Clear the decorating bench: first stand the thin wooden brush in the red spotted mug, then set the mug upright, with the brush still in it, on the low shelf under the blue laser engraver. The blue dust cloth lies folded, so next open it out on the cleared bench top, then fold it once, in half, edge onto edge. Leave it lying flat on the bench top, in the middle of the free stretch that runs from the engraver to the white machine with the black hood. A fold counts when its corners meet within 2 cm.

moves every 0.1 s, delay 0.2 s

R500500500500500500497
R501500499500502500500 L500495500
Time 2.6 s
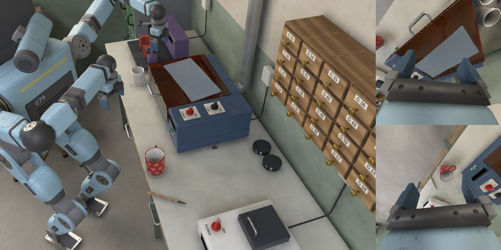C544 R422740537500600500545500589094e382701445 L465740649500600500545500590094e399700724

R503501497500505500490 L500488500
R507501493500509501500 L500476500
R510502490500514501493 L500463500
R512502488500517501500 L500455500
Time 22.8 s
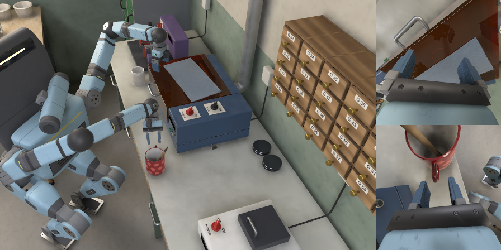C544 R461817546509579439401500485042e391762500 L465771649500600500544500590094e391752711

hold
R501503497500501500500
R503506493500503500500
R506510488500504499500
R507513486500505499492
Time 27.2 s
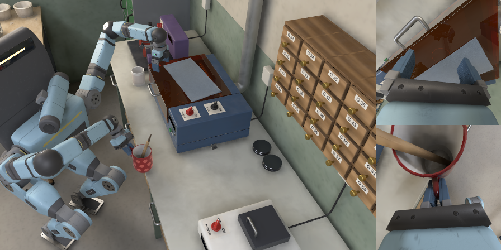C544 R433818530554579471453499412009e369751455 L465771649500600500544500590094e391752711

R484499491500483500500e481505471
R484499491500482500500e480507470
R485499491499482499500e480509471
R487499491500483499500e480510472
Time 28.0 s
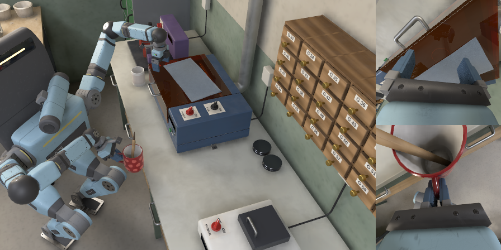C544 R420818522561579504508499400009e353759430 L465771649500600500544500590094e391752711

R492499491500482499500e480516478
R492499491500482499500e480516479
R492499491500483499500e481517480
R493499491500483499500e483518482
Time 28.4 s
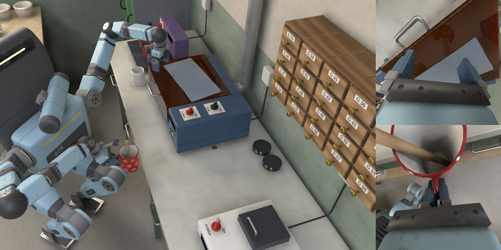C544 R417818518557579521536499407009e344767420 L465771649500600500544500590094e391752711

R493503492500482499500e485519483
R494507493500482499500e488519486
R496515496501483499500e495524489
R499524499501484499500e501526491
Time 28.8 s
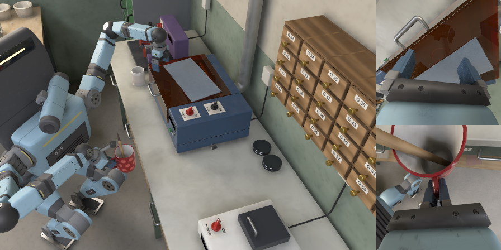C544 R413820515549580536560499420009e338775413 L465771649500600500544500590094e391752711

R502534502500484500500e508526494
R504541505500484500500e514530497
R505547507501484500500e517533499
R506550508501485499500e519534502
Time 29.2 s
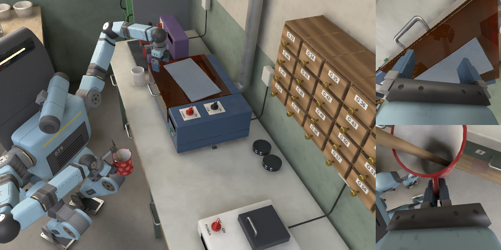C544 R414833515537580547579499438009e342787410 L465771649500600500544500590094e391752711

R506551509501485499500e519535503
R505551508501484500500e517536503
R505551508501484500500e518537507
R506551508501485499500e517537508
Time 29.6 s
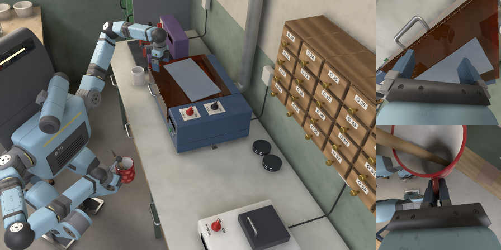C544 R416856519525580555591500459009e351803412 L465771649500600500544500590094e391752711

R506551508501485499500e515537508
R506550507501484500500e515538511
R506551507501484500500e514540513
R506551508501485499500e514540516
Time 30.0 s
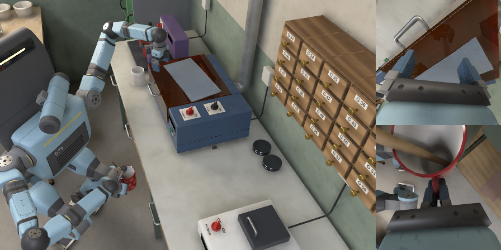C544 R419879522510580559599500483009e359819417 L465771649500600500544500590094e391752711

R505551508501485500500e513539517
R506550507501485500500e512538519
R506550507501485500500e512536521
R505548507501485500500e511533522
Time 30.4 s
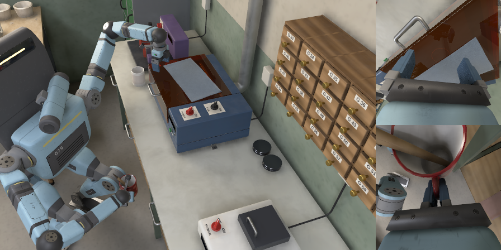C544 R422903526495580560600500507009e366836425 L465771649500600500544500590094e391752711

R504537505501488500500e508527519
R503523503501493500500e505517513
R502510501501497500500e502508506
R500502501e500503501
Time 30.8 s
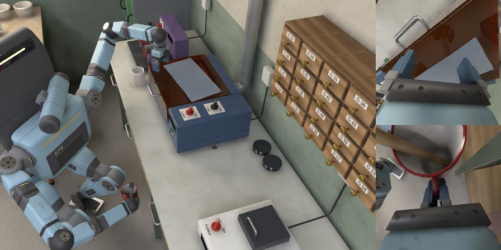C544 R424922528483580558596501527009e370848433 L465771649500600500544500590094e391752711

R500498500501500500500e499501499
Re498501499
R500498500502500500500
hold
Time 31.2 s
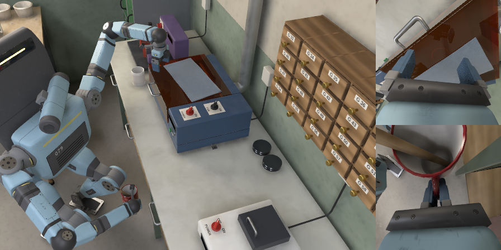C544 R424924529482580557596500529009e370848434 L465771649500600500544500590094e391752711

R500499500502500501500
hold
hold
R500498500e502497500
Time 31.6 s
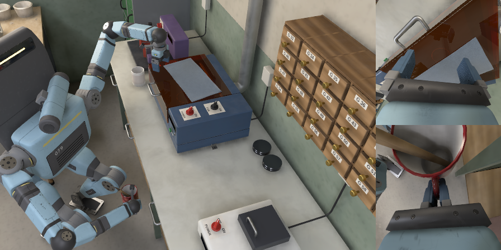C544 R424924529482579558596500529009e370849434 L465771649500600500544500590094e391752711

Re505490500
Re508486501
Re509485502
R499502502501502500500
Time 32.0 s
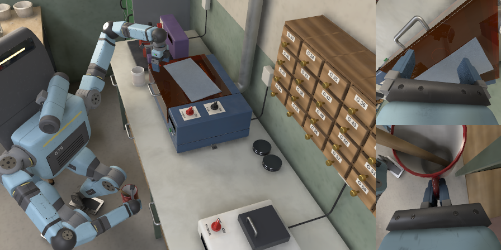C544 R424924529482579558596500529009e372845434 L465771649500600500544500590094e391752711

R498506507501505500500
R496513514501510501500
R495519520501514500500
R494522523502517500500e507506511
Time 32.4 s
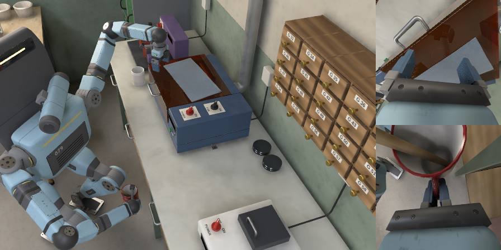C544 R423927531486579559597500523009e374844435 L465771649500600500544500590094e391752711

R493524523502518500500e511503514
R494524523501518500500e515502519
R494524523501517500500e517500522
R496522522501516500500e513507522
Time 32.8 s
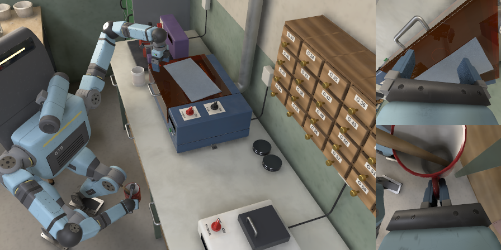C544 R421938541502579561600500496009e379845442 L465771649500600500544500590094e391752711

R497520521501514500500e505517518
R499520522502513500500e491536511
R505523524502515500500e478555510
R512527526501516500500e474561518
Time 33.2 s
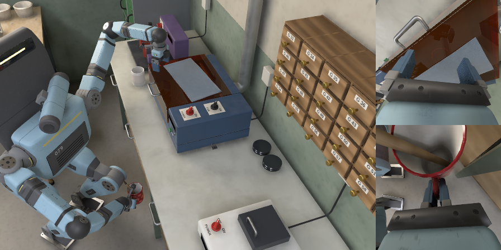C544 R420948551517579559596500473009e381853450 L465771649500600500544500590094e391752711

R519529527501515500500e479555529
R523530529501514499500e485547538
R526530529501514499500e489540544
R527528529501513499500e497528548
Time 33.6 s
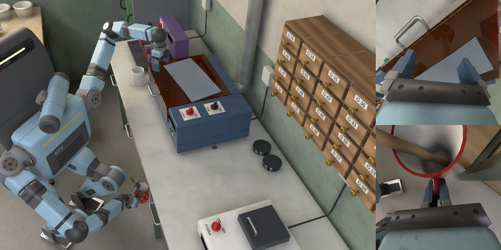C544 R426961563529579554587501451009e372877463 L465771649500600500544500590094e391752711

R528523527501509499500e506516548
R528516524501505499500e510506544
R527512520
R522509517
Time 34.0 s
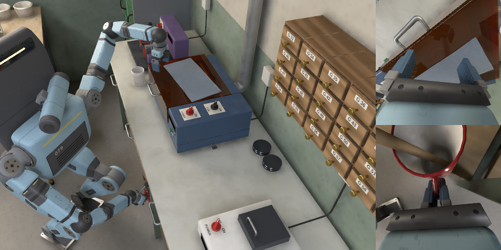C544 R438973576538579549578501438009e374884484 L465771649500600500544500590094e391752711

R514508511
R507506505
R504503502
hold
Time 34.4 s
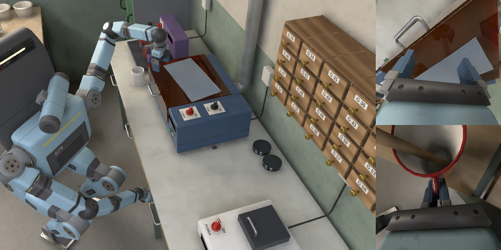C544 R446977582538579548578501437009e377883496 L465771649500600500544500590094e391752711

hold
hold
R500500499501501499500
R500502499501501498500
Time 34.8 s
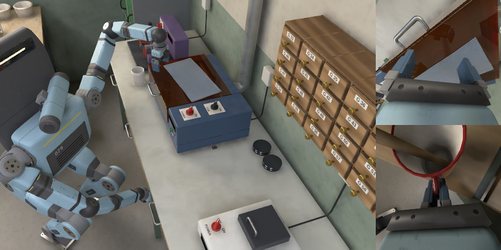C544 R446978582538579548578501437009e377883497 L465771649500600500544500590094e391752711

R500503499
R500503500
R500504500
R500504500
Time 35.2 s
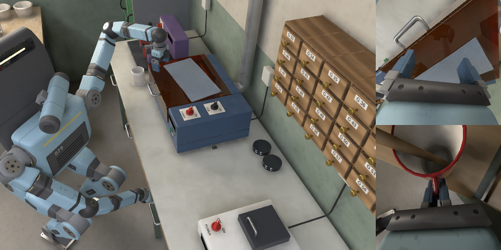C544 R446980582540578548577500436009e376884498 L465771649500600500544500590094e391752711

R501504500
R500504500e504497505
R500505499e505496506
R500499499e498503498
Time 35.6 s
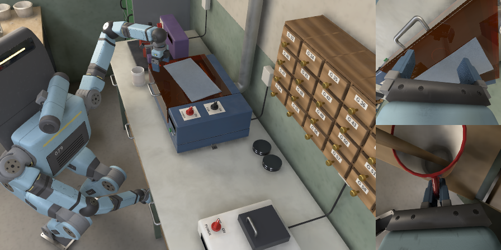C544 R446981582540578548577500436009e377883500 L465771649500600500544500590094e391752711

Re496506497
hold
hold
hold
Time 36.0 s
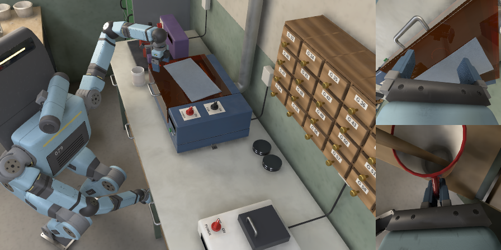C544 R446981582540578548577500436009e376884500 L465771649500600500544500590094e391752711

R500499500
R500500500499500500529
hold
hold
hold
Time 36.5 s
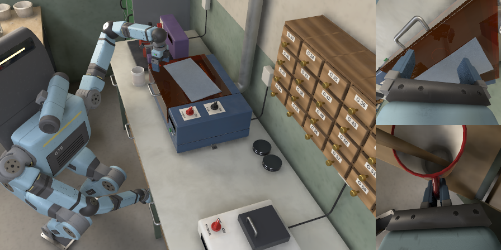C544 R446981582540579547577499436032e376884500 L465771649500600500544500590094e391752711

hold
hold
R498497497
R495492494
R492484491
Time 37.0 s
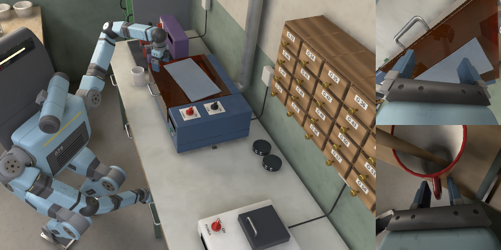C544 R446981582540579547577499436038e376884499 L465771649500600500544500590094e391752711

R490479487
R488476482501502499500
R487474478501504499497
R487472472501505499500
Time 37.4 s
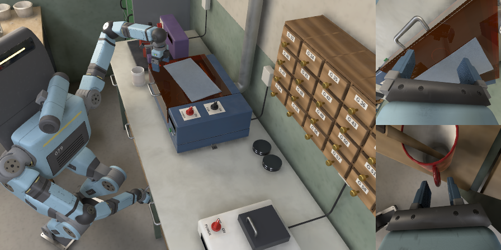C544 R441972576541578547576499435038e373885483 L465771649500600500544500590094e391752711

R487470468502507499500
R486470465503508498500e474502455
R486470464502508498496e473500458
R487470463502509498500e472499460
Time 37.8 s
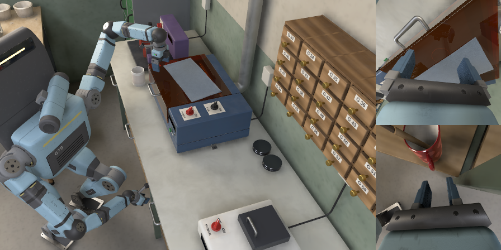C544 R436959562547576545569499428035e363886463 L465771649500600500544500590094e391752711

R486470463502509498500
R486470463502509498500
R486470463502509498495
R486471464502508498500e472492469
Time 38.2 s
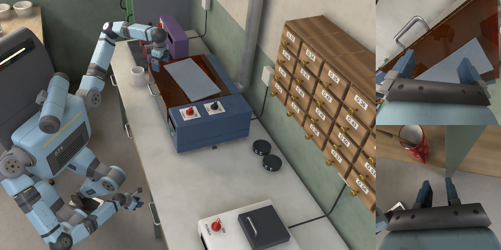C544 R430945545556573539559499419031e350885446 L465771649500600500544500590094e391752711

R487472466502508499500e473492473
R490479474501506499500e474499482
R493488484501504499500e478504492
R497495492e487504497
